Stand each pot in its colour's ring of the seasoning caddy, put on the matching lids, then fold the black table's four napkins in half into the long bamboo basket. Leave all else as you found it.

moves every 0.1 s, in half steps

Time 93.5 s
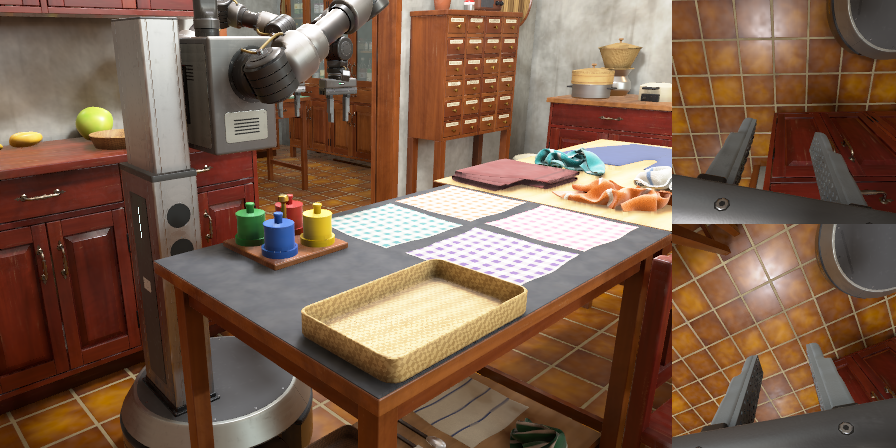C517 R503555709500600500413500451041e523469653 L460557761500600500411500455051e405468772

B574500500
B571500500
B569500499
B565500499
B559500500
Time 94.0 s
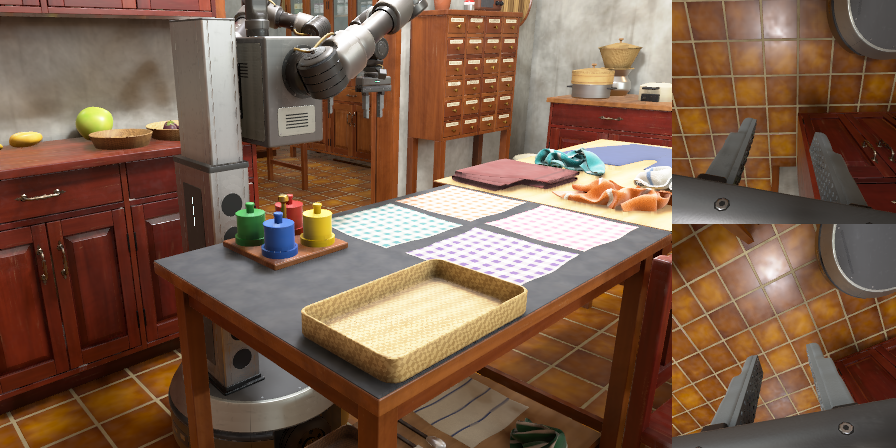C517 R534555734500600500413500451041e551469676 L491558787500600500411500455051e433468795

B554500500
B546500500
B539500500
B529500500
B521500500
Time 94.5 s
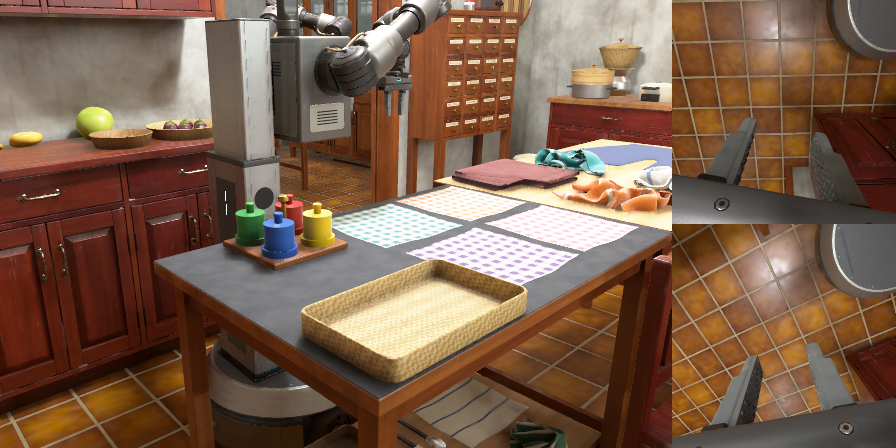C517 R552555748500600500413500451041e569469690 L509558801500600500411500455051e451468809

B511500500
hold
hold
hold
hold
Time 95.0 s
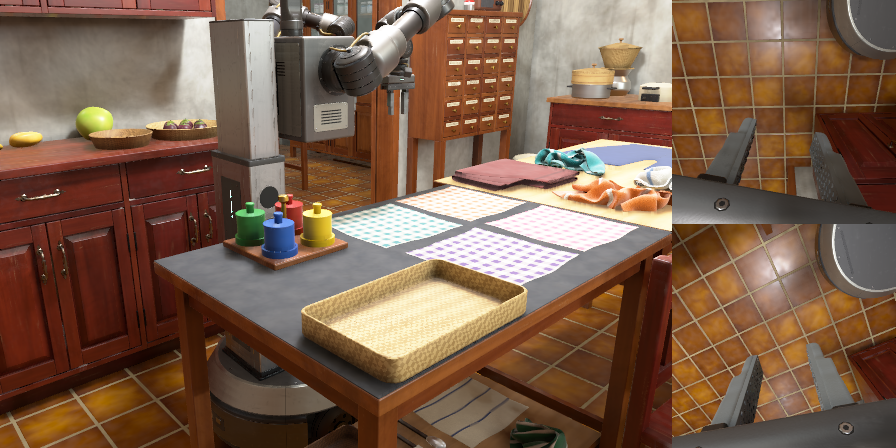C517 R554555750500600500413500451041e571469692 L511557802500600500411500455051e453468811

hold
hold
hold
hold
B500500498
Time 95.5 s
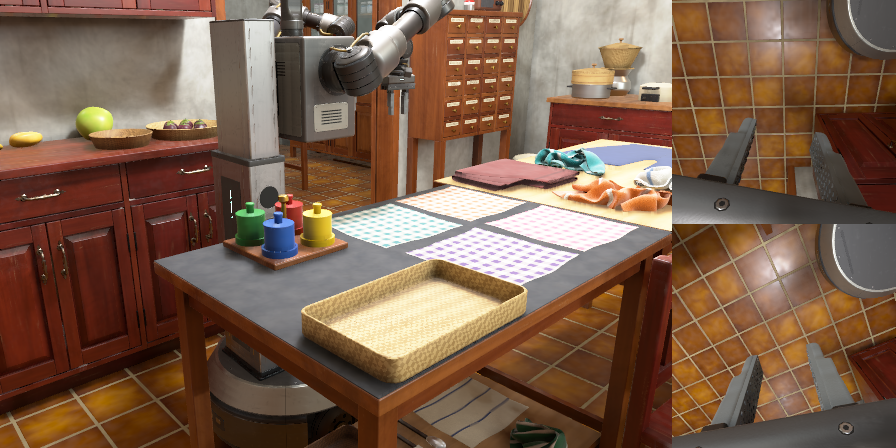C517 R554555750500600500413500451041e571469692 L511557802500600500411500455051e453468811

B501500493
B503500485
B504500477
L504500498 B506500469
R502500498 B507500462
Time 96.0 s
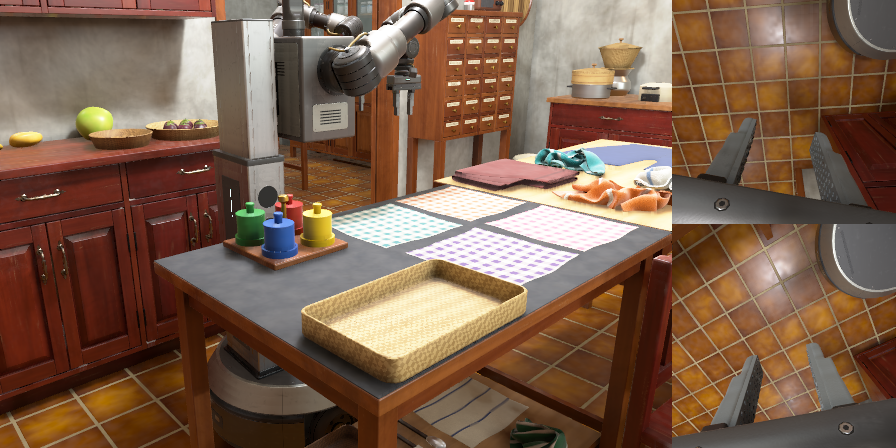C517 R560555745500600500410500457041e573469686 L520557800500600500408500460051e463468812

R502500498 B509500455
B509500447
B511499441
R500500496 B512499435
L502498496 B513499431
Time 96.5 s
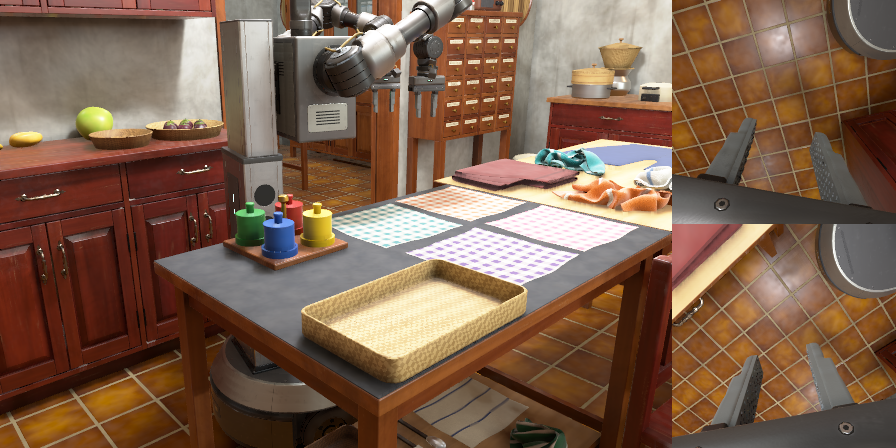C517 R577555727500600500403500475041e579469667 L549557789500600500402500479051e495468812

R502500498 B513499427
B514499423
B515499418
B516499415
B516499413
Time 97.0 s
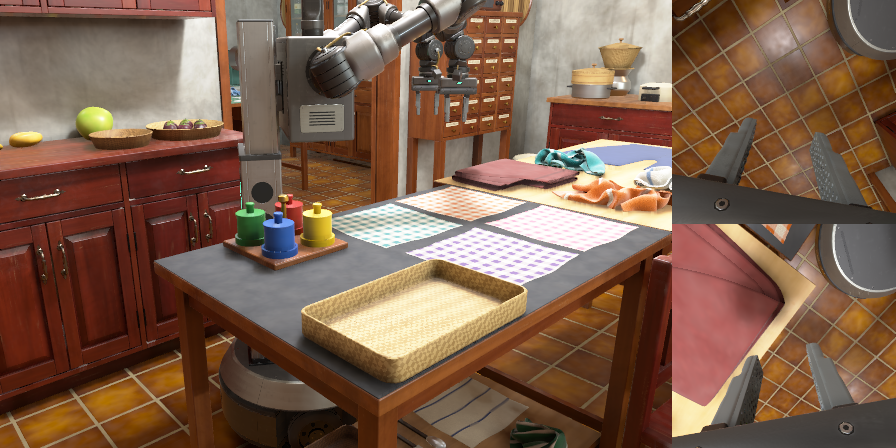C517 R594555700500600500400500500041e580469637 L582557766500600500400500504051e540468800

L500500498 B516499412
R498500498 B516498412
B516498413
B516498414
B515498417
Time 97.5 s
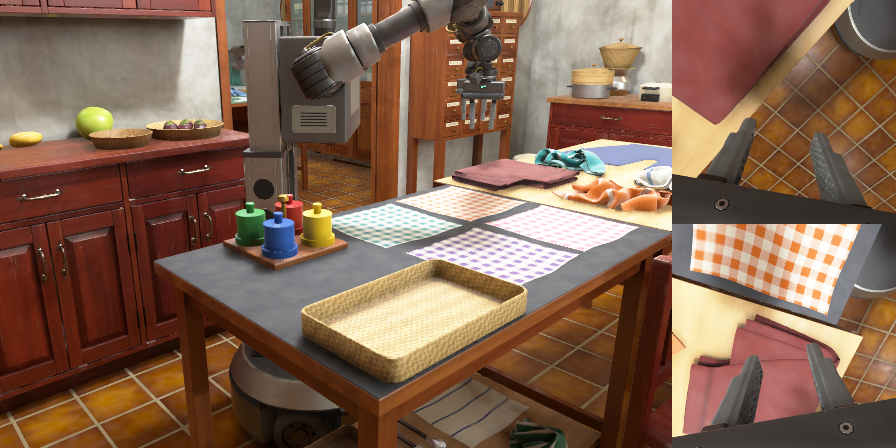C517 R604555657500600500406500534041e572469606 L616557723500600500407500538051e585468773

B515498418
B514499422
B514499425
B513499429
B512499433
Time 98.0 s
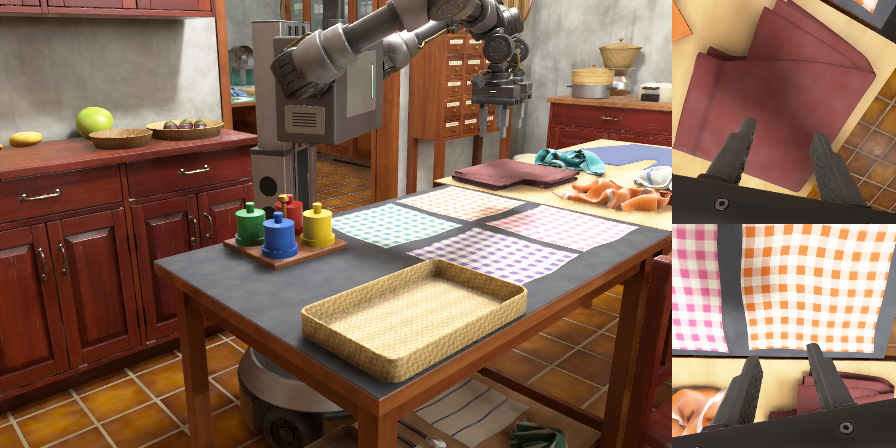C517 R602555621500600500419500559041e557469581 L632557682500600500421500562051e615468738

B511499440
R500498502 B510499446
B509499453
L500500504 B507499460
B506499468
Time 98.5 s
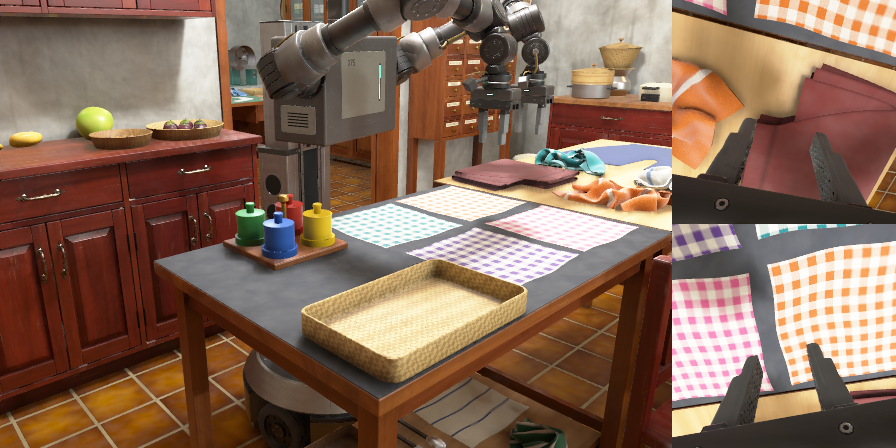C517 R595555598500600500432500573041e543469568 L635557652500600500434500576051e630468711

B504499474
L500498502 B503499482
R500500504 L500498504 B501499490
hold
hold
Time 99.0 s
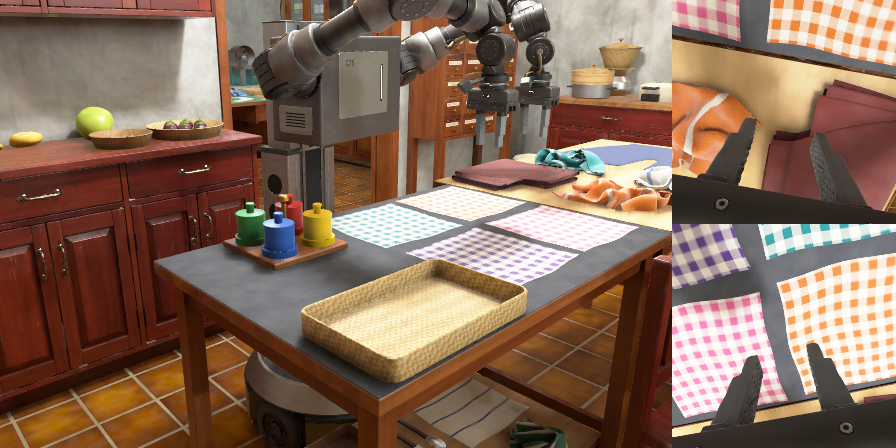C517 R592555592500600500436500577041e538469564 L635557644500600500439500579051e633468703

hold
L500500498
R500500498
hold
hold
hold
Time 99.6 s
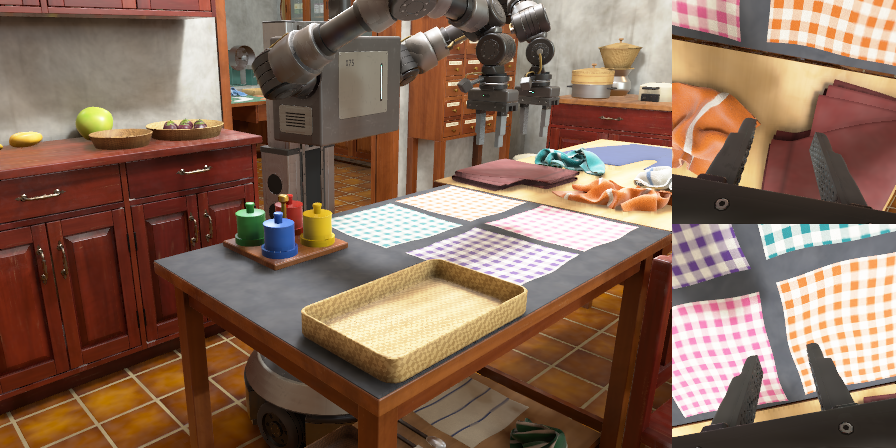C517 R592555592500600500436500577041e538469564 L635557644500600500439500579051e633468703

R502502496500500500519 L501502492500500500510 B500500500
R505506489 L504506482
R510514479 L508514463
R515522469 L512520447
R522528460 L514526429
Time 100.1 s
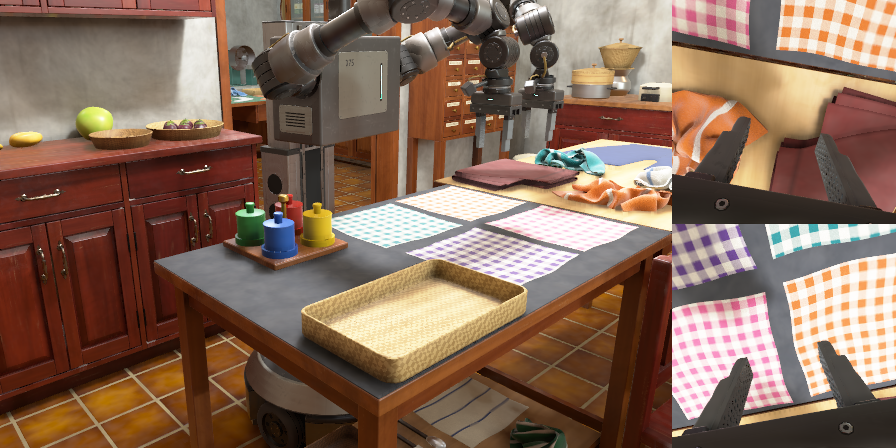C517 R594557589500600500436500577060e539471564 L637560638500600500439500579061e633470696

R527532453 L517530417
R528534451500502500500 L520532410500498500500
R528534449 L520532410
R528534449 L520532410
R528534451 L520532412e474530411
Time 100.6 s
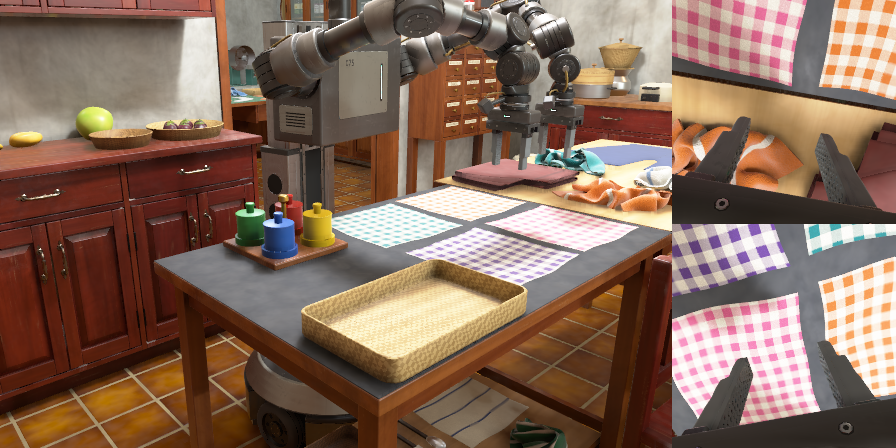C517 R601566576499600500437499577060e542478563 L642568616499600501438499579061e631477673

R528534451 L520532410e468534410
R529534451500502498500 L520532410e464546408
R530542445 L518538411498498498500e462560407
R532554443 L519546420e457568411
R529570451 L517562435e460576423
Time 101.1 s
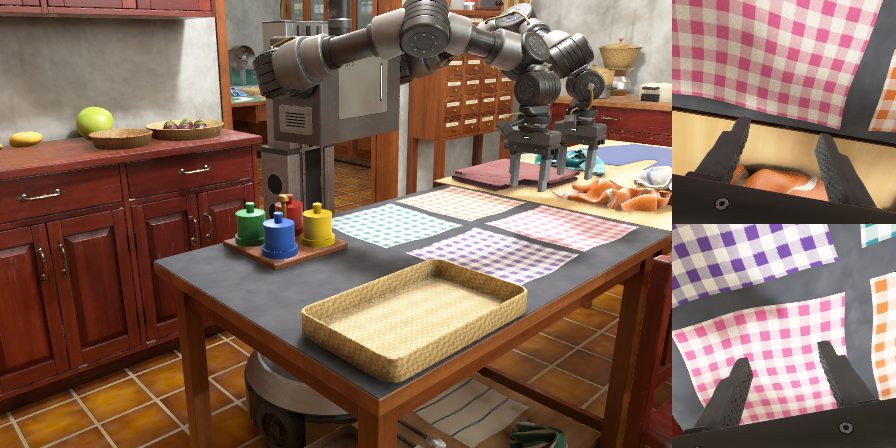C517 R609576563500600501437499578060e547489565 L647577594500600500438500578061e622490649

R524578462 L515572455e465582438
R517578478e521576512 L513574475e473582457
R509568489e515566510 L509566487e484562476
R505548494 L507548495e489542489
R502530496 L502530498e497526494
